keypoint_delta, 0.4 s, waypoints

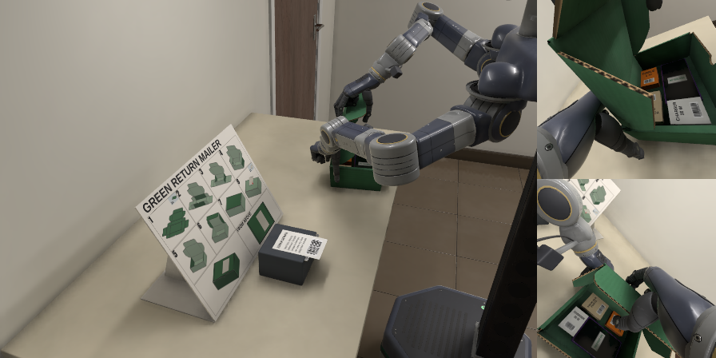R 252 540 1259, -5 100 -4, -100 -5 4, 58, tips 15 10 125, 24 84 126, 6 82 126, -10 40 65, -21 39 60. L 183 686 1201, 12 99 12, 23 9 -97, 95, tips 15 8 124, 24 -102 125, 6 -102 126, -10 -40 66, -22 -39 60. Base. Camera 742, -1 51 86, 100 2 0

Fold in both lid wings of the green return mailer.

R499509500465496503558503499t503536491i499481497m500483495r500500497l500500497 L500500500t500500500i500500500m500500500r500500499l500500499 B500500500
